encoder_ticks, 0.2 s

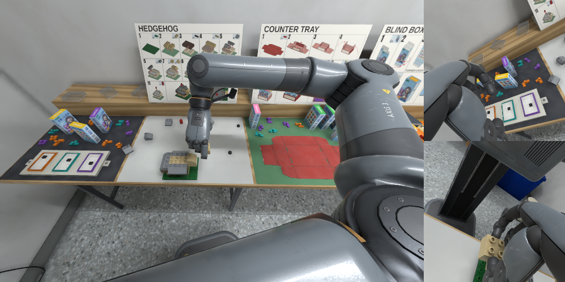R joints 81 59 -67 115 133 -88 -83, 396 -60 115, 0 0 -100, -91 41 0, 14, tips 16 25 108, 26 66 110, 6 44 64, -13 41 58. L joints 108 137 -78 139 105 -74 29, 399 386 304, 1 -1 -100, -100 -2 -1, 22, tips 18 -20 107, 26 -73 109, 6 -44 75, -13 -40 67. Torso joints 524. Head -14 51. Camera 124 -18 493, 61 -15 -77, -24 -97 0
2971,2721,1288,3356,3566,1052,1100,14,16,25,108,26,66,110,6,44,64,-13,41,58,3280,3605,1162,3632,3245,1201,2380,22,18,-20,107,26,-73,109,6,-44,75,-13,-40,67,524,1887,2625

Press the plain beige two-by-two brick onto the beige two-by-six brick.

3004,2616,1268,3288,3549,1088,1144,0,19,40,102,25,49,101,6,45,63,-13,42,57,3281,3605,1163,3632,3247,1200,2379,22,18,-20,107,26,-72,109,6,-44,74,-13,-40,67,523,1888,2624
